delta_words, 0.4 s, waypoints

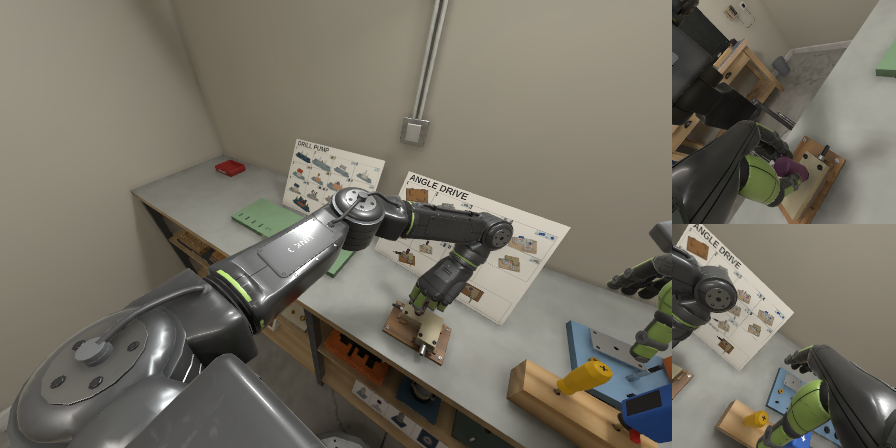R 406 296 157, 0 100 0, 58 0 81, 96, tips 15 -12 123, 21 106 124, 4 106 125, -13 107 122, -28 104 102. L 216 504 302, 0 100 -1, 86 0 52, 18, tips 21 -31 124, 23 -65 125, 5 -62 125, -10 -41 57, -22 -41 52. Base. Head 36 40. Camera 609, 0 64 77, 100 0 0

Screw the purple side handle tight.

R away 1t500500500 L left 1 away 2 tipaway 0 open 10t500506500i500494500m500494500r500500500l501501501 B500500500 E501500
